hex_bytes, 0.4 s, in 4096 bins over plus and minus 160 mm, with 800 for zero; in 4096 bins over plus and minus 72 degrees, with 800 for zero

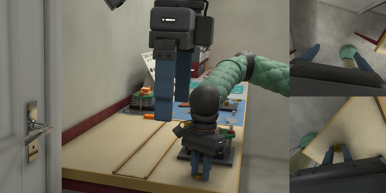R 172 407 977, 0 100 0, -70 0 72, 27. L 43 102 488, 0 100 0, 28 0 96, 110. Base. Camera 422, 1 19 98, 100 -4 0

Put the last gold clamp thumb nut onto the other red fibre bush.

7FF805781800800800FED800800800800800800000800800800
